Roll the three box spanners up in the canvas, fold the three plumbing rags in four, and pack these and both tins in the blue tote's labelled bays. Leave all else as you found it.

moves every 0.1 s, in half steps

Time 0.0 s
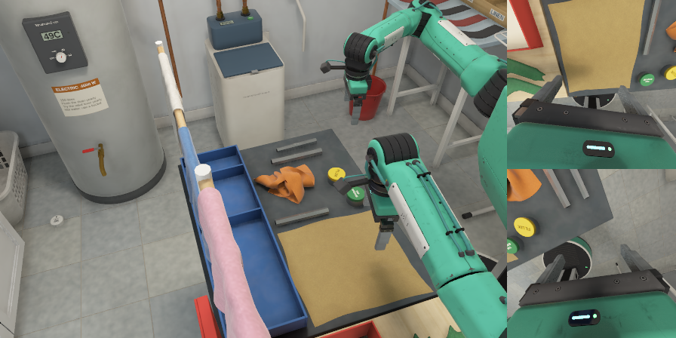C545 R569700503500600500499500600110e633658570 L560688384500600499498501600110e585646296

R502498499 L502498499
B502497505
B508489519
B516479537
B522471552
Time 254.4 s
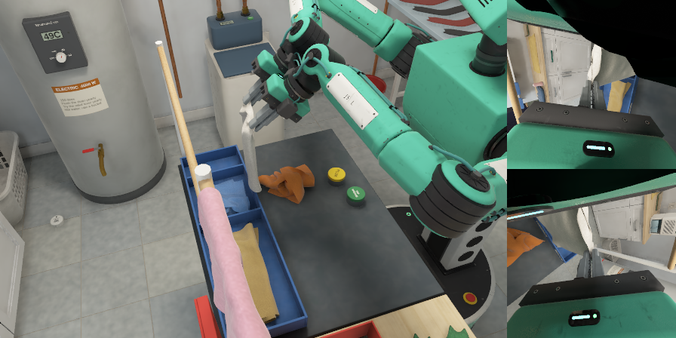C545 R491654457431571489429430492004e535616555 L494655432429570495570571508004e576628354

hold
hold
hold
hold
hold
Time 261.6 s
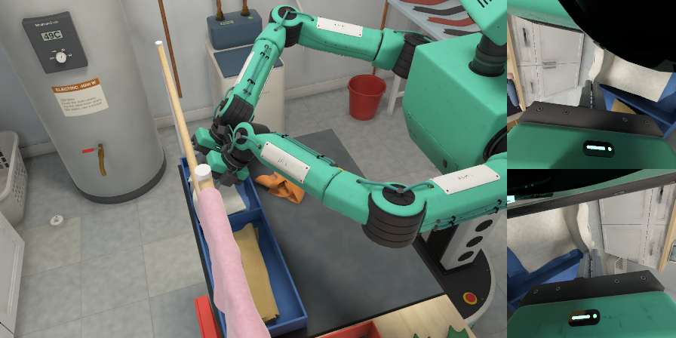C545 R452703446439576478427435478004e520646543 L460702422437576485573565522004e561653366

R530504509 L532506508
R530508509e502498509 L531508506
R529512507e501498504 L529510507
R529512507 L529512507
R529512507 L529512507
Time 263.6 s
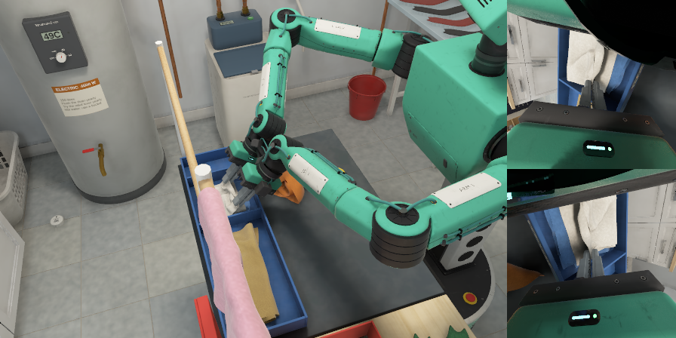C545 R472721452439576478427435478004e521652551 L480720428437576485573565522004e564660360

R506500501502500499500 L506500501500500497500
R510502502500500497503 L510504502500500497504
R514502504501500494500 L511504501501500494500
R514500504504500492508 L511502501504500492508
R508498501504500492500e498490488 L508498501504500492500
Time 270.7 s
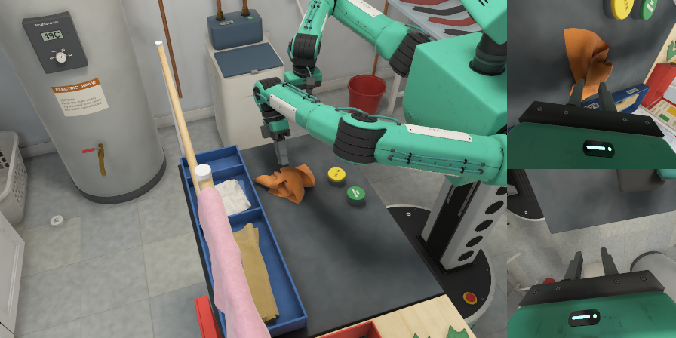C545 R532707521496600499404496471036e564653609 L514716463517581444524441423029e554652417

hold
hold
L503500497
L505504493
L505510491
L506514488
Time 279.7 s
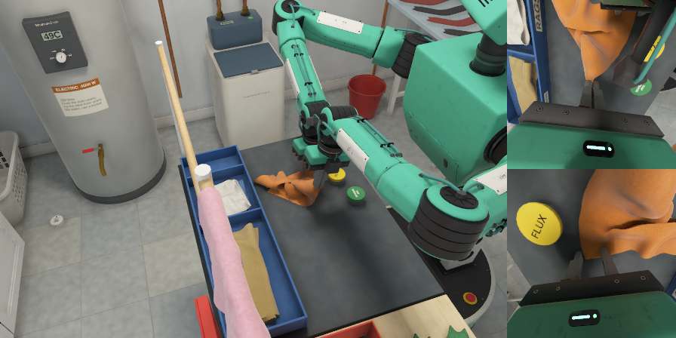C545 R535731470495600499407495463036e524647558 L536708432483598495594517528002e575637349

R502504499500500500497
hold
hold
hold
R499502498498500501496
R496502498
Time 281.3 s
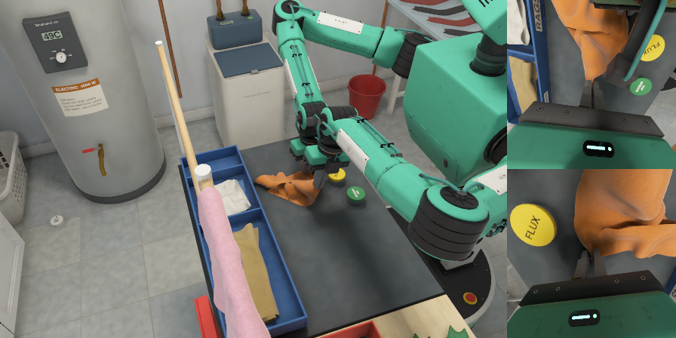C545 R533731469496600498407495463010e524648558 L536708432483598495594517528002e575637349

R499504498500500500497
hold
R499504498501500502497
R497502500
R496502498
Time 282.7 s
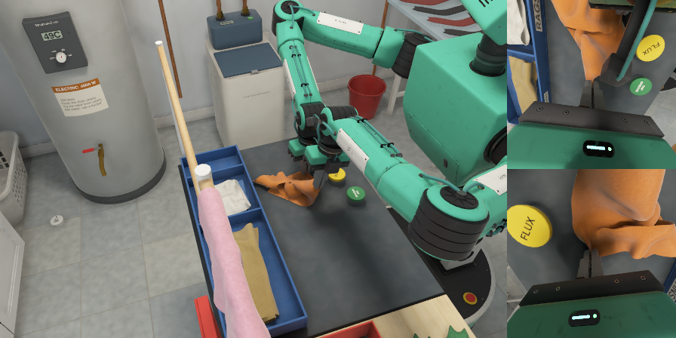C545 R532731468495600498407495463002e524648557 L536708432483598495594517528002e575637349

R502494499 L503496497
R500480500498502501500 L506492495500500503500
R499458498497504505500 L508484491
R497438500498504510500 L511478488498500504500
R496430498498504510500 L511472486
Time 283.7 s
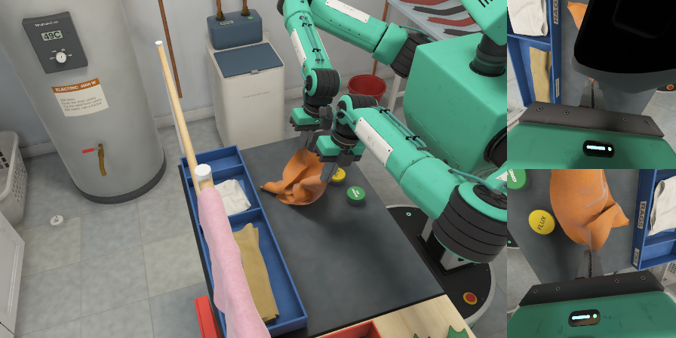C545 R529703468478597493408476469002e529634562 L539695426473596492592528527002e582630344

R492430496495504517500 L506454485497500513500
R492428496495502517500e518464506 L507454484497500513500
R493428498494502518500e520464509 L507454487494500512500
R495428497494504518500e519466508 L506452488494500512500
R497430500494502515500e519470508 L508448488497498513500
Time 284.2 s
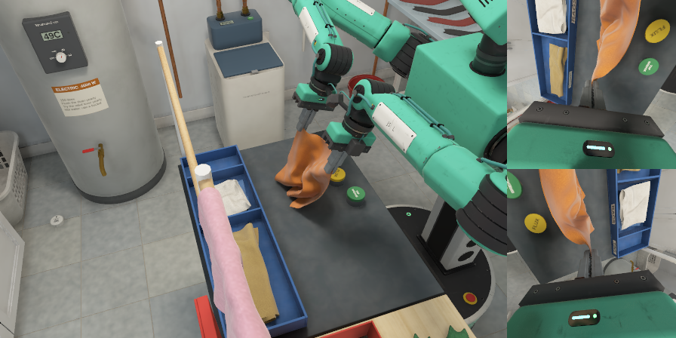C545 R527686467464593489411463473002e535625565 L540684422463592489589539526002e589622341

R499430498496502514500 L508442488497498513500
R502428499496500514500 L510436490496500514500
R503430500496500514500 L511434491496500514500
R506430501496500514500 L511432491496500514500
R507430502497500515500e522470505 L511432494496500514500e530468499
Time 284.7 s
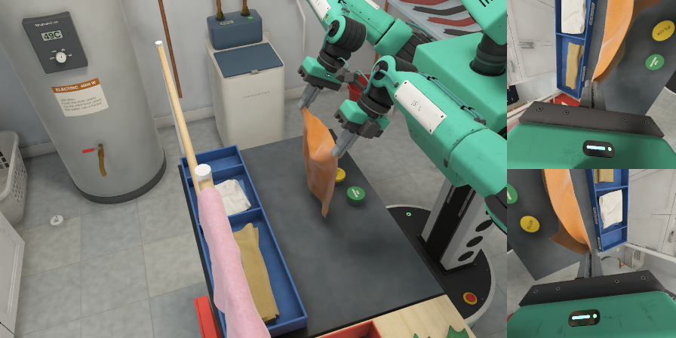C545 R527665467452586485417450475002e540617567 L542665420451586486582551525002e596615340

R506430501496500514500e525470506 L511432494496500514500e531468500
R506432501496500514500 L511436494496500514500e528474500
R506448501498500510500 L506452495496500511500
R503468500499500506500 L505468496498500507500
R500484500500500503500
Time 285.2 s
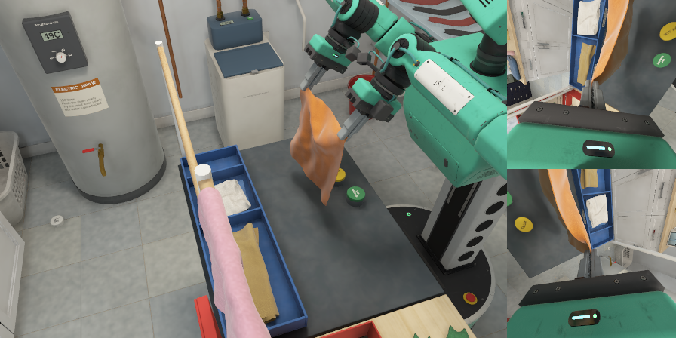C545 R528652468445582483422442476002e545611568 L544653418444581483577559523002e603609340

L502494499
hold
hold
hold
hold
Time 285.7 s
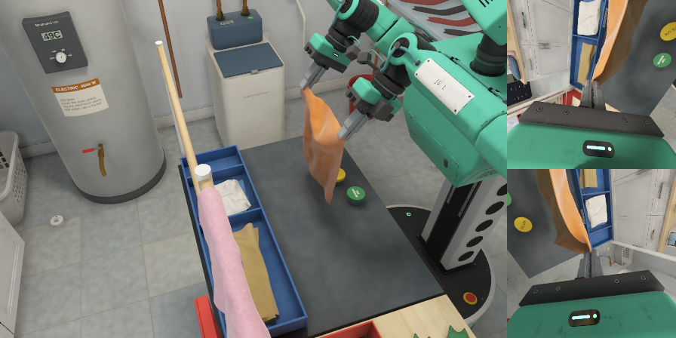C545 R528652468444581483422442476002e545611568 L544652418444581483577559523002e603609340

hold
hold
hold
hold
hold
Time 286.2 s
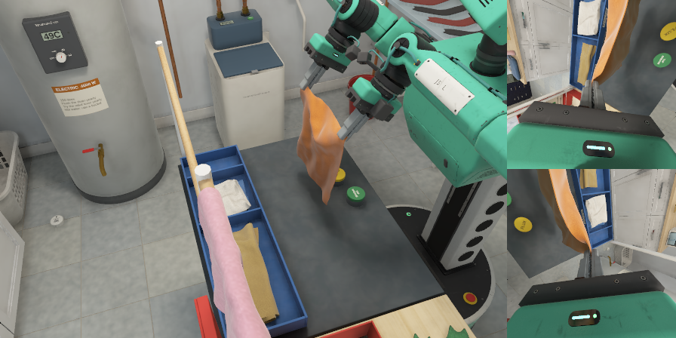C545 R528652468444581483422442476002e545611568 L544653418444581483578559523002e603609340

hold
hold
hold
hold
hold
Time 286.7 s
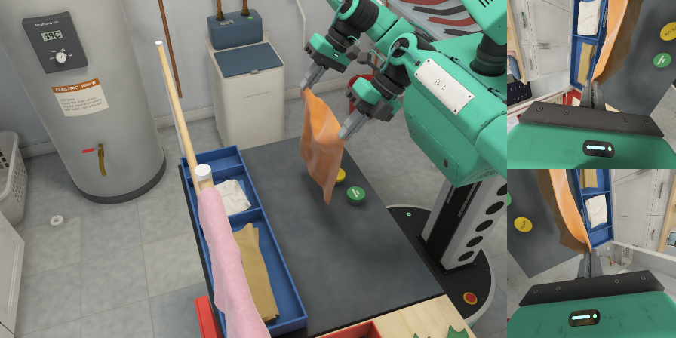C545 R528652468444581483422442476002e545611568 L544653418444581483578559523002e603609340

hold
hold
hold
hold
hold
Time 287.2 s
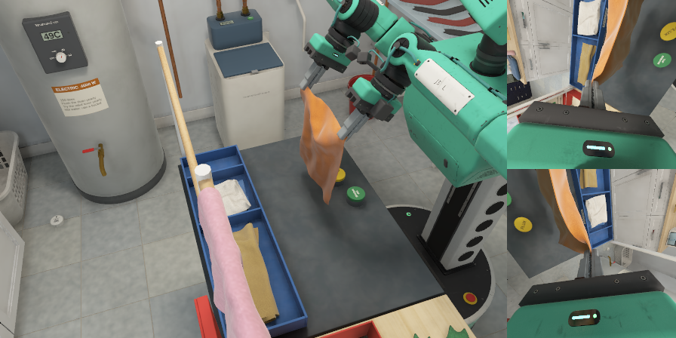C545 R528652468444581483422442476002e545611568 L544653418444581483578559523002e603609340

hold
hold
R506502501 L503502500
R506506501 L504506499
R507514502498500501500 L509512498
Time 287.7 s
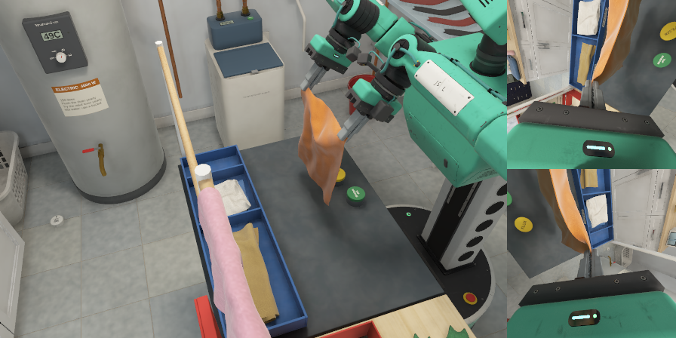C545 R528653468444581483422442477002e545611568 L544654418444581483577559523002e603609339

R508520504 L510518497
R509522505 L510522497
R509524505 L510522497
R509524505 L512522496
R509524505 L512522496
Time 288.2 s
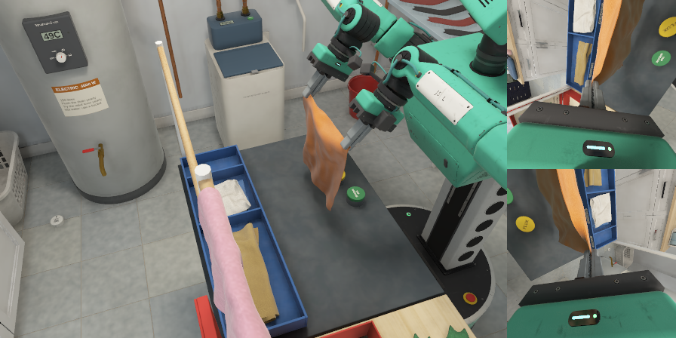C545 R530660469444581483422441477002e544614569 L546660417444581483577559523002e603611338

R509522505501500502500 L510522497
R509522505 L510520497
R507516505 L507514497
R505510503 L506508498
hold
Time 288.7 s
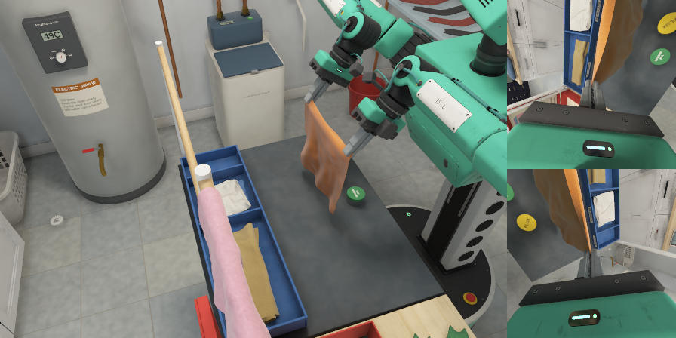C545 R531665470444581483423441476002e543615570 L548664417444581484578559523002e603613337

R503500500 L503500500
hold
hold
hold
hold
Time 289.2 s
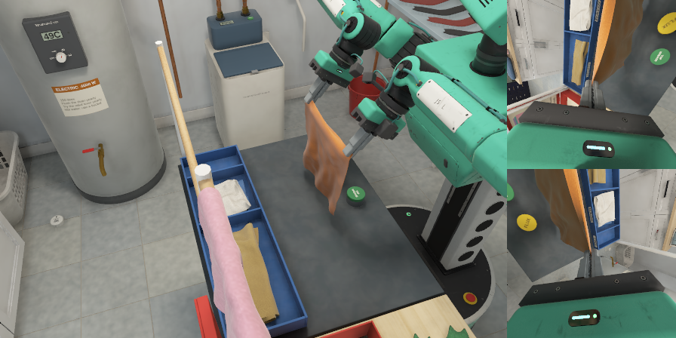C545 R531665470444581483423441476002e543615570 L548664417444581484578559523002e602613337

hold
hold
hold
hold
hold
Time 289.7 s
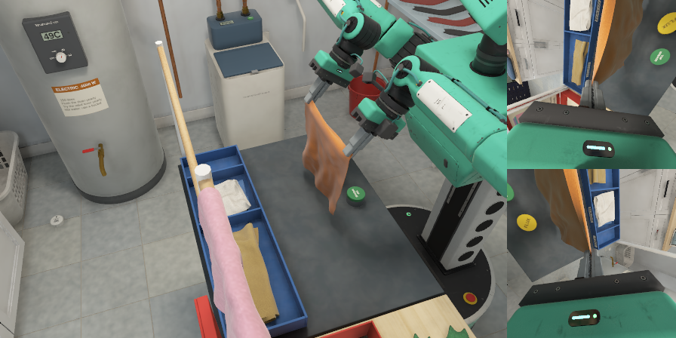C545 R531665470444581483423441477002e543615570 L548664417444581484578559523002e602613337

hold
hold
R501504502 L502502499
R503510500 L502508499
R503520500e497502497 L503518500e496502501
R503530500 L503524500
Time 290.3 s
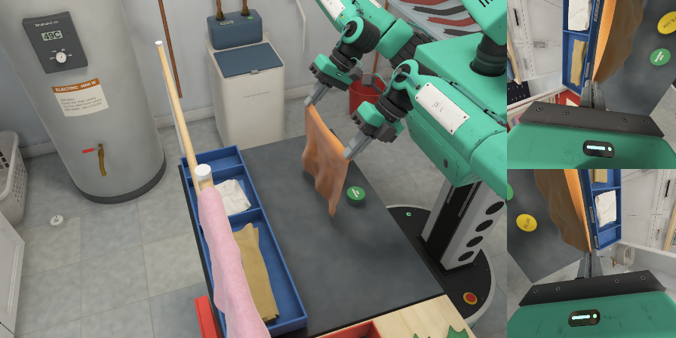C545 R531667470444581483423441477002e542616569 L548666417444581484578559523002e602613337

R502534499 L503526500
R499534498 L497526500
R489530496 L489526496
R482526494 L482524494
R477520493 L477518493
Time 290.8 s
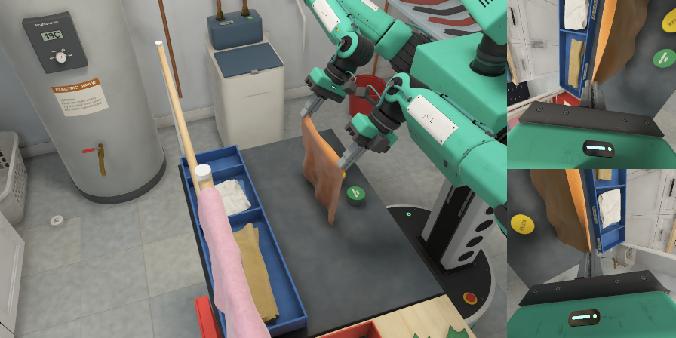C545 R528677469444581483422441476002e539619568 L545674416444581483578559523002e599617336

R474518493 L474516493
R472518491 L472516491
R472518491 L472518491
R475520492 L475520492
R477522493e491510492 L477522493
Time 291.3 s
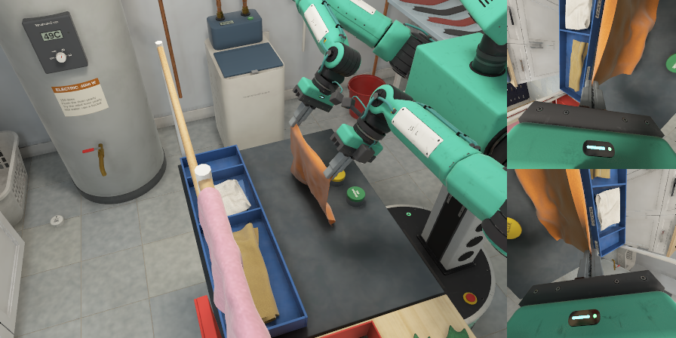C545 R521682466444581483422442477002e536624566 L537680413444581483578559523002e596621336

R477522493 L477522493
R477522493 L477524493
R478524492 L478524492e491512502
R479524494 L479524494
R478524495 L479522494
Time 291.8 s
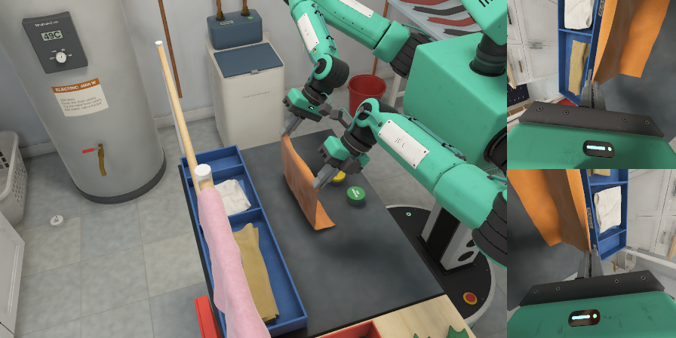C545 R514689465444581483422441477002e533627564 L530686412444581483578559523002e594625335

R477524493 L477522493
R477522493 L477522493
R478524492 L477524493
R479524494 L477524493
R479524494 L479524494
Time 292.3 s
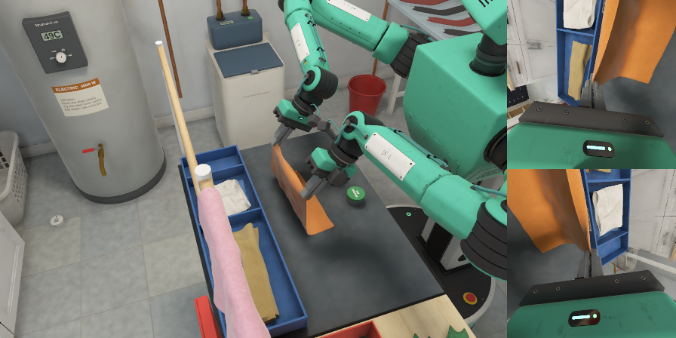C545 R507696462444581483422441477002e530632562 L523693410444581483578559523002e590630335

R477524493 L479524494500500500500
R479524494500500500500 L478524492502500499500
R479524494e493510488 L479526494
R481522492502500499500 L479522494
R489512496 L489512496500500500500
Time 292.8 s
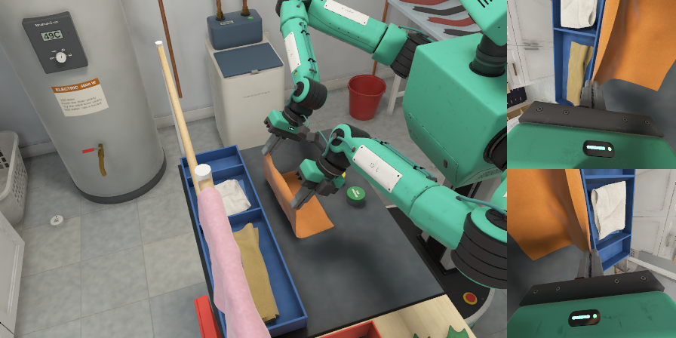C545 R502702461445582483422442476002e528635560 L518700408445582484578558523002e588635335

R497502500
R501498502498500501500 L503498500
hold
hold
R493510498 L490510498
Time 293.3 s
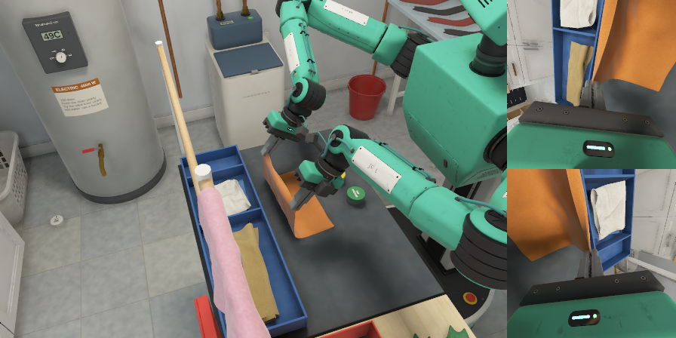C545 R501703461445582483422442477002e528635560 L517700408445582484578558523002e588635335

R483520495 L482520494e489510506
R477526493500500497500 L478526495500500497500
R479524494 L481526495
R492524496 L493524498
R506520501500500500500 L506520501
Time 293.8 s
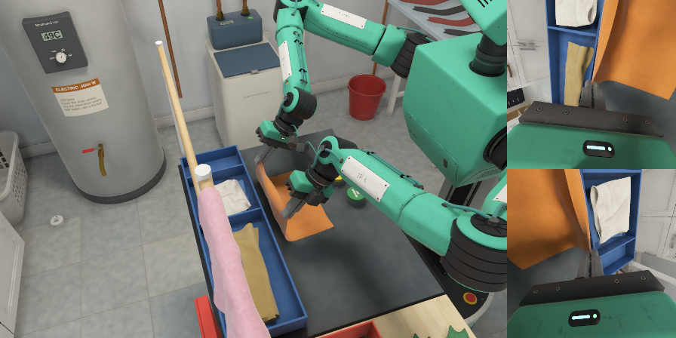C545 R496710459446582483421443477002e526639558 L513708406446583484579556523002e585639336

R519512505 L521512504
R530504509 L532506508
R534500511 L537502511
R536500510 L537502511
R533504509 L536504510
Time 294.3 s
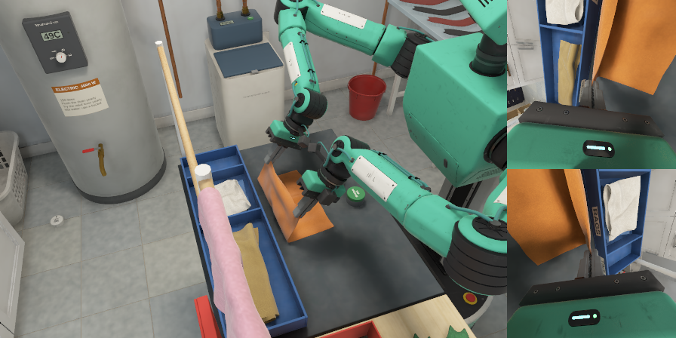C545 R504711461446582483421443476002e526640559 L521709409446582484579557523002e586640335

R530506509e500498500 L534508511e500498503
R530508509 L534512511e498498501
R532508508 L533512509
R530512509 L533514509
R528514509 L532518508
